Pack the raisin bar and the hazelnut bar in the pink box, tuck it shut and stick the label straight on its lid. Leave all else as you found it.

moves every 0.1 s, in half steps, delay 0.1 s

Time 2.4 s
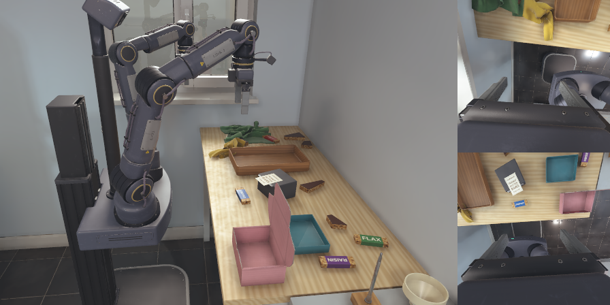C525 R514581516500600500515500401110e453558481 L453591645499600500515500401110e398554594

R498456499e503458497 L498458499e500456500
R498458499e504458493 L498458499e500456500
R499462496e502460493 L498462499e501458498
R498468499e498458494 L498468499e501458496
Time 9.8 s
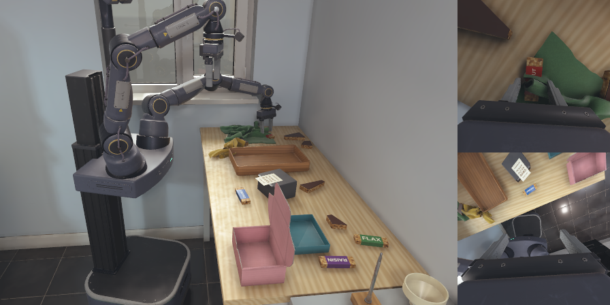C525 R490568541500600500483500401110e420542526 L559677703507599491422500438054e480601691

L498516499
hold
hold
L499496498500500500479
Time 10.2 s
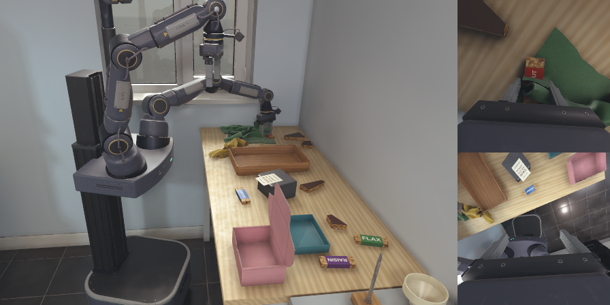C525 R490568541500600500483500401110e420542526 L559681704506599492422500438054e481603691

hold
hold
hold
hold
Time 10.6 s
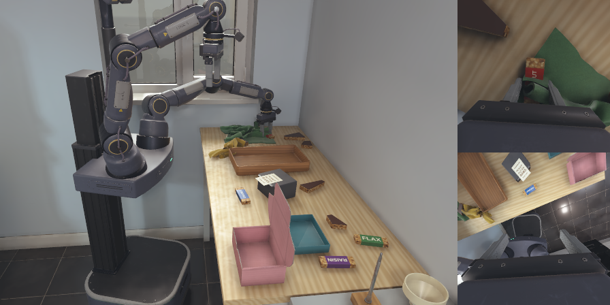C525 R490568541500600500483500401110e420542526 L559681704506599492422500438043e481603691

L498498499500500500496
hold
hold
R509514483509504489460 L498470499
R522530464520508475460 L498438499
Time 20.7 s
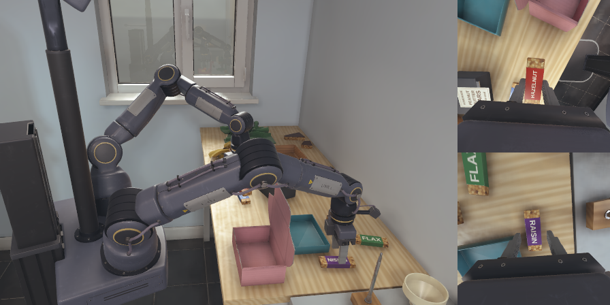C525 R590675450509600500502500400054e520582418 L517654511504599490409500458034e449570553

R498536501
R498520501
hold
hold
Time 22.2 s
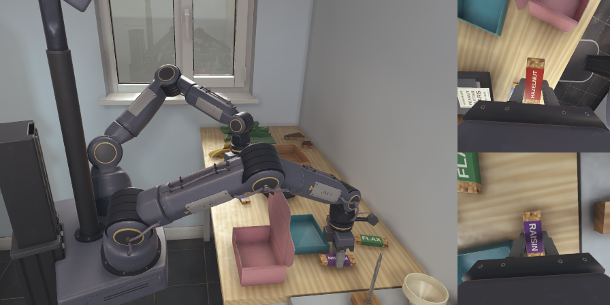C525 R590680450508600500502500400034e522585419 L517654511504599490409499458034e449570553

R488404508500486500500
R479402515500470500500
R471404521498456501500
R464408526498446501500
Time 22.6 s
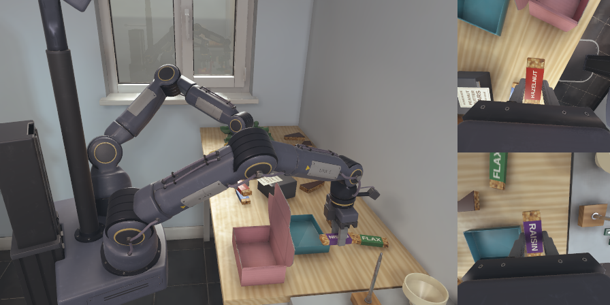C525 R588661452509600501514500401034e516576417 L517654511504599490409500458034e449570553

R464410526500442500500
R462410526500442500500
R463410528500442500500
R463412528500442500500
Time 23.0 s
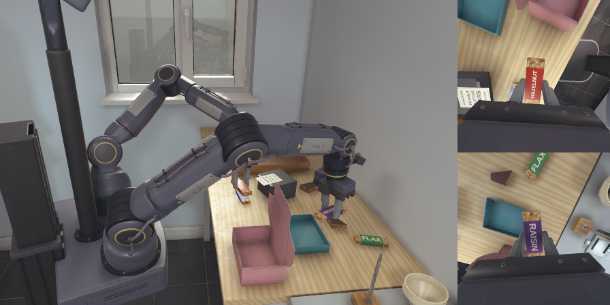C525 R580642457508600504553500415034e510567415 L517654511504599490409499458034e449570553

R465418523500448500500e488486495
R472434519500460500500
R481454512500472500500
R488476508501484502500
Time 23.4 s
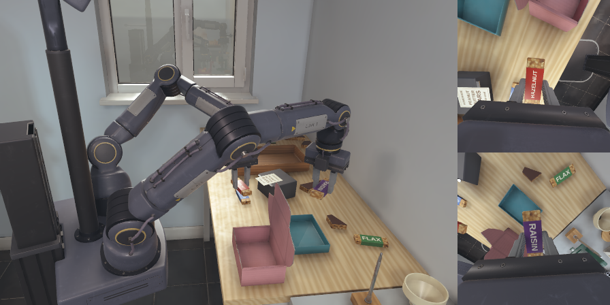C525 R573623463506600507582499443034e506563414 L517654511504599490409500458034e449570553

hold
R496500501500500500500
hold
hold
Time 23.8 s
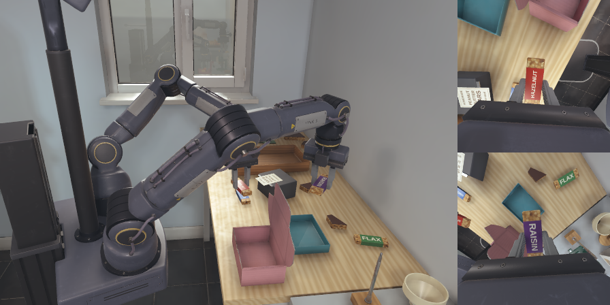C525 R572622464505600507585500447034e505563414 L517654511504599490409500458034e449570553

B499499499
B495494490
B487486474
B477478457
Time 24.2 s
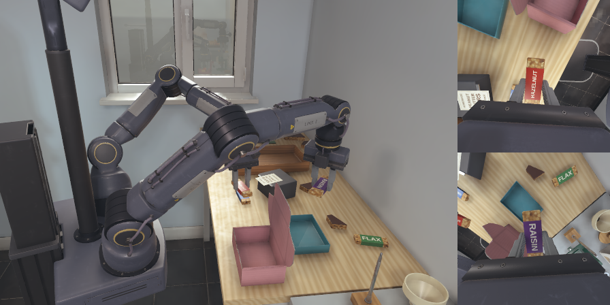C525 R572622461505600507584500446034e504562411 L517654509504599490409499459034e450570552

B469471444
B466468438
B467468439
B472473447
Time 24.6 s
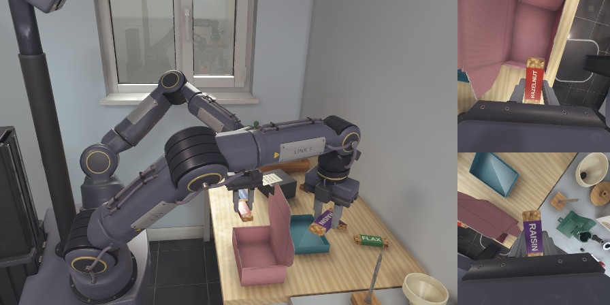C525 R563622413506600507573500432034e490562381 L517653470502599490403500476034e458570529

B478479458
B488488477
hold
hold
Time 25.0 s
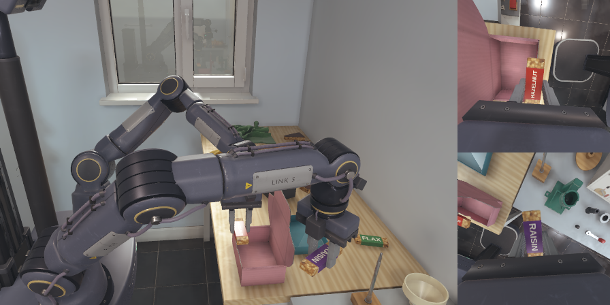C525 R554622388507600506566500425034e476563360 L514653449501599490401500486034e462570510

hold
hold
hold
hold
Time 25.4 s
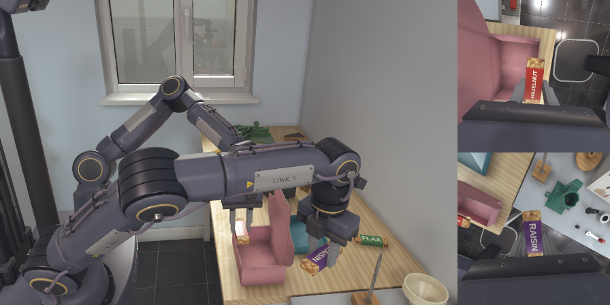C525 R554622388507600506566500425034e476562360 L515654450501599489401500486034e462570510

hold
R481514512500486500500 L521516502
R463532524500472500500 L544536501
R448548535500460500500 L548562500
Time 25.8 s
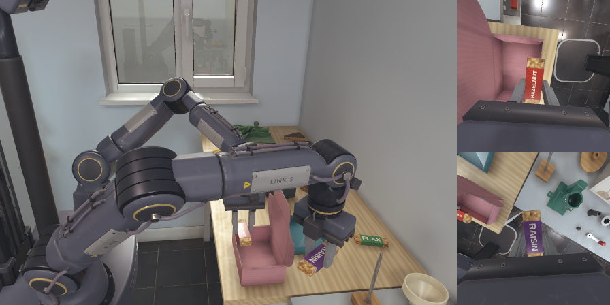C525 R552624390506600506571500430034e475562359 L518656450501599489401499486034e464571509

R440556542500452500500 L537582499500502500500
R436558545500450500500 L519586500
R434560545500448500500 L504580501
R437562548500448500500 L499560502
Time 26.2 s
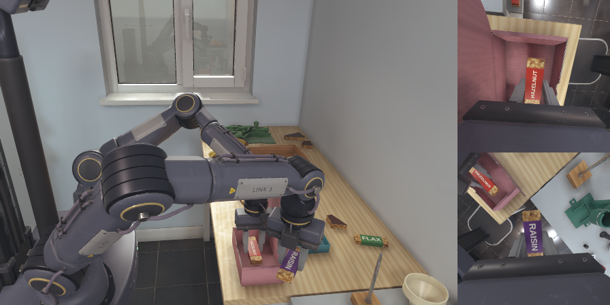C525 R540637399504600508591500459034e471560357 L525674450500599489401499487034e472582505

R445560552500448500500 L496536501
R453560558500448500500 L496516501
R459558557500452500500 L498504501
R468546545501462502500
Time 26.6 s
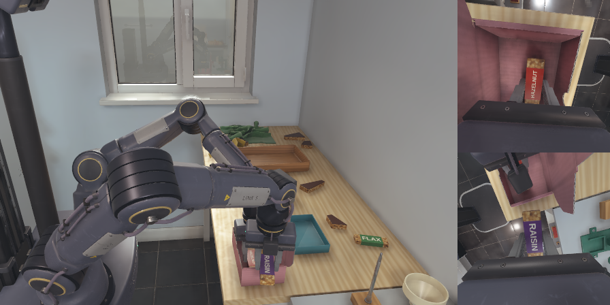C525 R529651411501600508600500497034e473561357 L525681450501599489401499487034e475586505

R478530532500474500500 L498498501500500500512
R488514516500488500500
R494504506
R498498501502500499500
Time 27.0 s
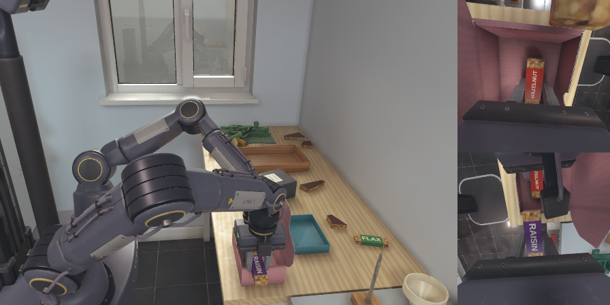C525 R525657416499600508599500514034e478564359 L525681450501599489401499487034e475586505

R498498501
hold
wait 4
L498500499
hold
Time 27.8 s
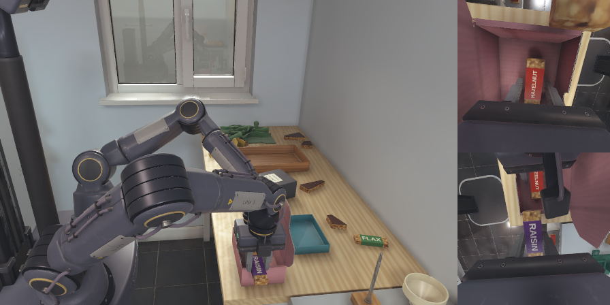C525 R525657416499600509599500514034e478564359 L525681450501599489401499487046e475586505

hold
L498498501
hold
L498492501
L498468501
L498438501e485476507
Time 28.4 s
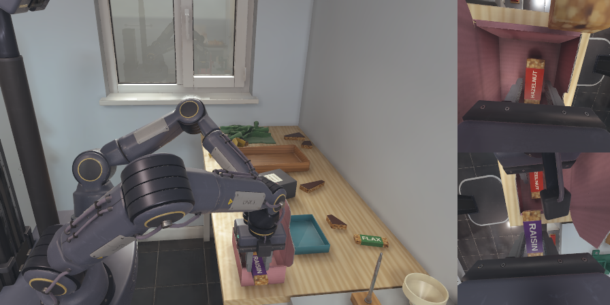C525 R525657416499600509599500514034e478564359 L525680450500599489401499487046e475586505

L495412506e476464511
R497498505 L494398514502500499480e470456511
R496500526 L489398533504500499500e462454520
R493502552 L482406551504500501500
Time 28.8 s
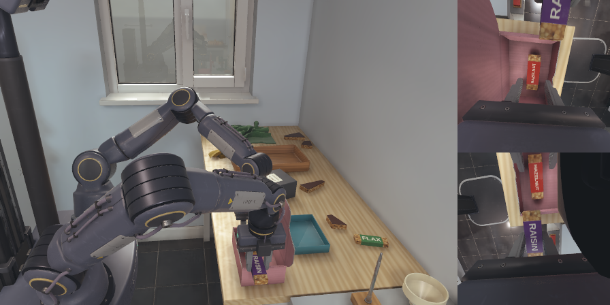C525 R525657417499600509599500514034e478564359 L524660452501600490401500487046e469578507

R491504580498500501500e533518546 L484416572504500501500
R491506595e537524560 L491424580506500500500
R491506601e534522569 L502436587507500502500
R491510599e531524572 L516442591507500502500
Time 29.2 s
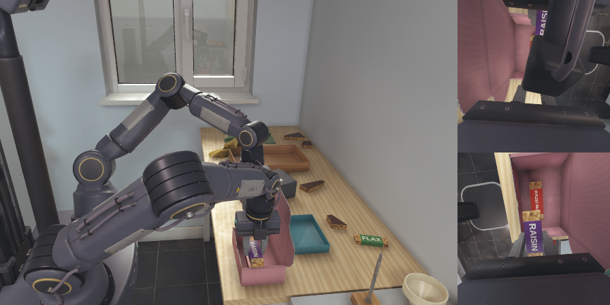C525 R524658435498600508599501514034e484568369 L522643467501600494401501487026e459569514

R501530577 L545458572504500501500
R511552551 L572472549504500501500
R510566524 L573488526504500501500
R502566506 L554496506504500499500
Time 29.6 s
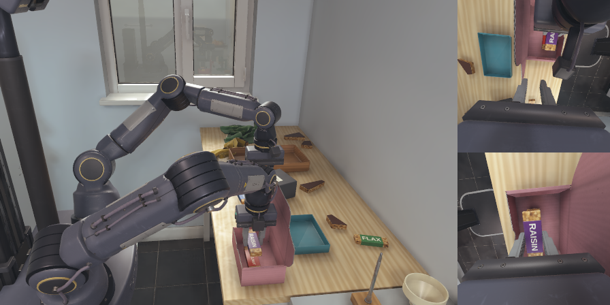C525 R524665450498600508599501514034e491574382 L532635481500600497401500486026e460570515

R498552499 L529498499
R497534497499500498512 L508498500
R498514499
R498504501500500500500
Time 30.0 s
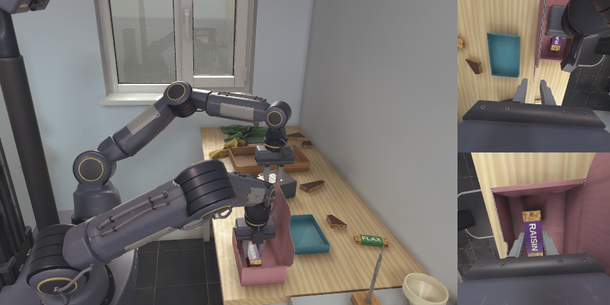C525 R525676450499600508599500514034e494579385 L540634482500600498401500486026e465574511

hold
R498498499
hold
hold
hold
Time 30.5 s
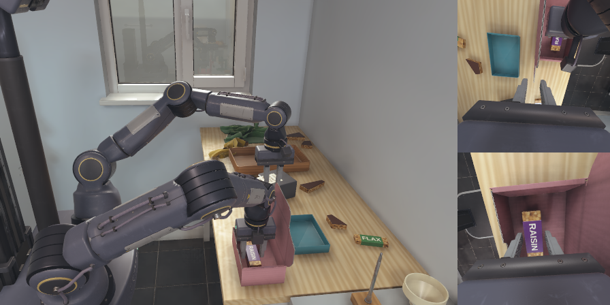C525 R525677450499600508599500514046e494580385 L540634482501600499401501486026e465574511

hold
hold
R499500498
hold
R499498498
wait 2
R498472499
R497440497500500500480
R496414489
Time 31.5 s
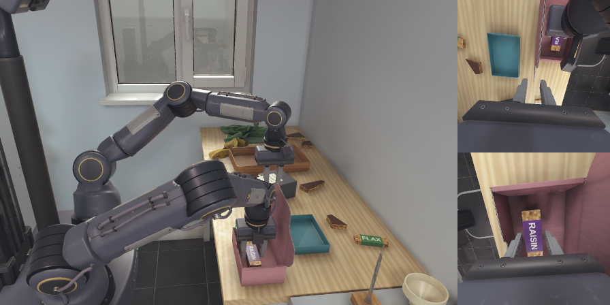C525 R525675450499600508599500513046e493579385 L540634482501600499401501486026e465574511

R499408475
R498412453498500499500
R498420434496500499500e467464447
R504428424
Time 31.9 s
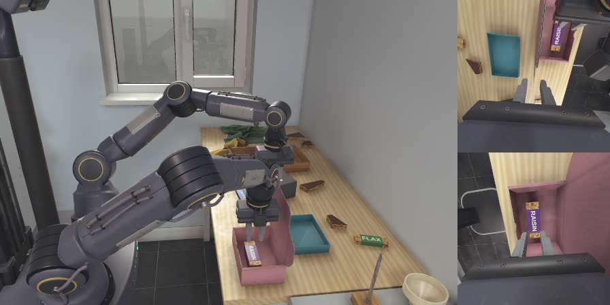C525 R525656445499600507599500514026e487569378 L540634482501600498401501486026e465574511

R513432421496500501500
R525434423496500499500
R540442433496500499500
R566456457496500499500
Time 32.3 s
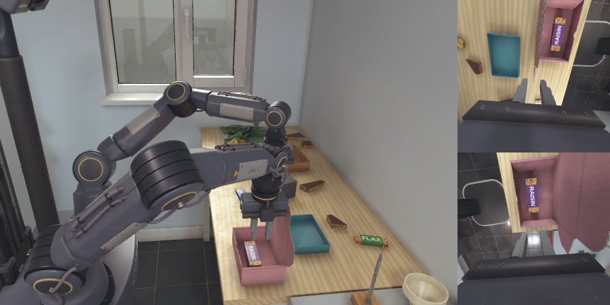C525 R528641428499600505599500513026e479563367 L540634482501600499401501486026e465574511

R581474484
R573488500
R550496508498500499500
R525498507
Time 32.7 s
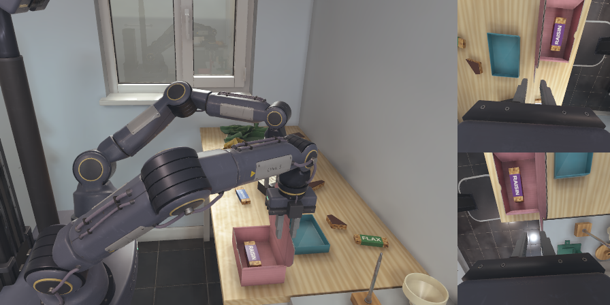C525 R543635422499600503599500514026e484567370 L540635482501600499401501486026e465574511

hold
hold
hold
hold
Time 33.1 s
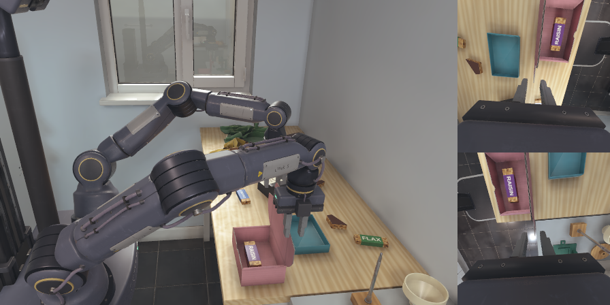C525 R547635423500600502599500513026e486569373 L540634482501600499401501486026e465574511

R500520500 L497522497
R502540501 L496542495499500502500
R501548502499500502500 L497548497
R499540502 L498540499
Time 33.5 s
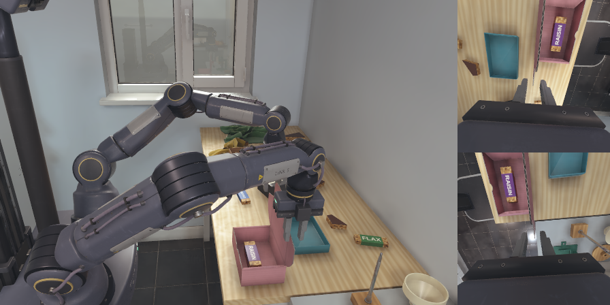C525 R547639423500600502599500513026e487570373 L539639481500600498401500486026e466576511

R496524501 L498524499
hold
L498498501
R498496501502500499474 L496498501500500500474
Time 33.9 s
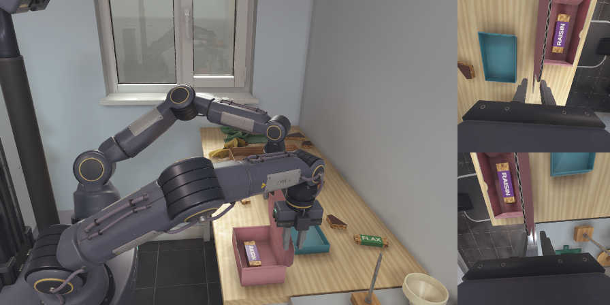C525 R547645424499600501599501513026e488572373 L539645481499600498401499486026e467577512

R498498501
hold
hold
hold
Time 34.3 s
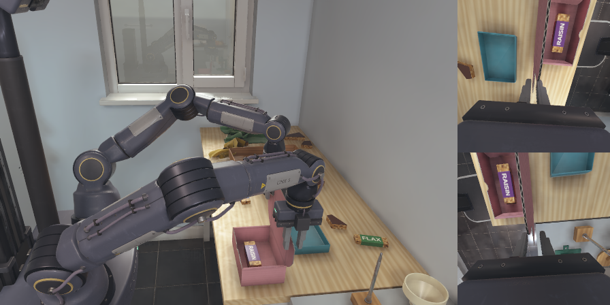C525 R547645424499600502599501513017e488572373 L539645481499600498401499486003e467577512

hold
hold
hold
R494498500499516498500 L493498498500484500500
R489498499498532499500 L489498497500466500500
